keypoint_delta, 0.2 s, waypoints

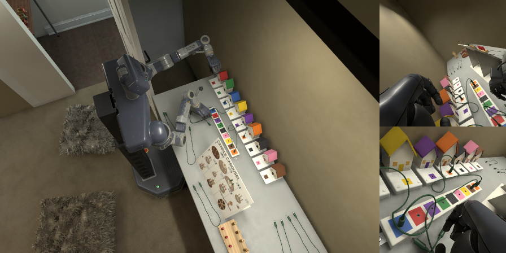R 67 1529 862, 11 99 13, 78 -1 -62, 12, tips 17 28 106, 17 65 108, 6 44 75, -10 41 66, -22 39 60. L 126 1325 1048, 19 87 -47, -33 50 80, 12, tips 18 -28 106, 18 -65 107, 7 -44 75, -10 -41 66, -21 -39 59. Base. Camera 1607, -3 89 45, 100 3 0

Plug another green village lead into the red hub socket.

R504575516518498503507499492t500500500i499501499m500500500r500500500l501500500 L500500500498501504501497497t500501500i500500500m500500499r500500500l500500500 B500500500
